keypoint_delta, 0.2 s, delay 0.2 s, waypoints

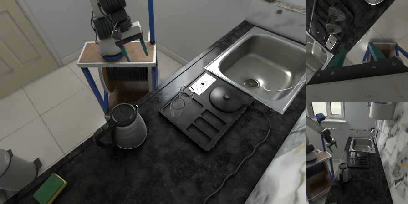R -85 459 572, 29 94 -16, -95 27 -12, 71. Camera 711, -3 81 58, 100 4 0

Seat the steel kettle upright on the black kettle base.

R415526450509481473546485465
